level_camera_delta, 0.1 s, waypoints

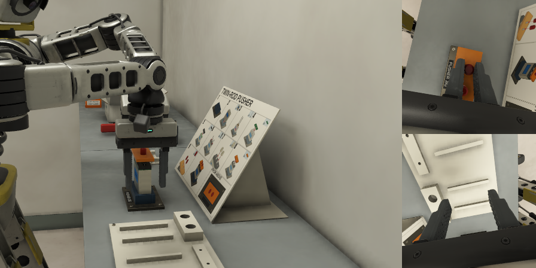R -98 294 861, 0 100 0, -97 0 -25, 54. L -143 271 1153, -14 85 51, 97 0 26, 14. Base. Camera 436, 1 22 98, 100 -3 0

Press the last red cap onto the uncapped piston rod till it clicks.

R500500500500500500500 L502510496500502500486 B500500500
